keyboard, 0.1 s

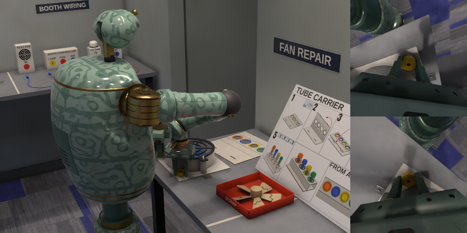R -12 888 1691, 0 100 1, -96 0 29, 34. L -98 888 1886, 0 100 1, 15 -1 99, 33. Base. Camera 911, -1 36 93, 100 4 0

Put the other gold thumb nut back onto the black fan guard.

R> x34 L> x10
